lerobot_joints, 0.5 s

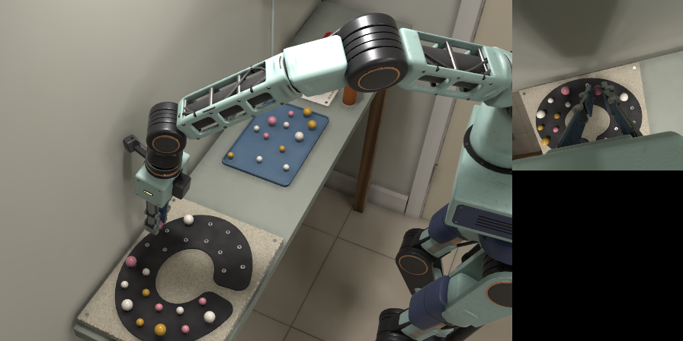R joints -43 59 -23 67 17 48 26, 630 312 77, 20 -2 -98, -8 -100 1, 19. Torso joints 391. Base. Camera 164 1004 1108, 24 -63 -74, -94 -35 0
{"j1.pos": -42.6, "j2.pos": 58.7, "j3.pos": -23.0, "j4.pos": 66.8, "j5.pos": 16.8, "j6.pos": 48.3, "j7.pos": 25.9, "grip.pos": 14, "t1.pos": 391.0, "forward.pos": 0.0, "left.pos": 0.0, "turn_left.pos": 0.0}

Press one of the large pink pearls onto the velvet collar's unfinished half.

{"j1.pos": -43.1, "j2.pos": 64.5, "j3.pos": -23.3, "j4.pos": 58.4, "j5.pos": 17.0, "j6.pos": 50.4, "j7.pos": 30.2, "grip.pos": 0, "t1.pos": 391.0, "forward.pos": -0.1, "left.pos": -0.2, "turn_left.pos": 0.0}
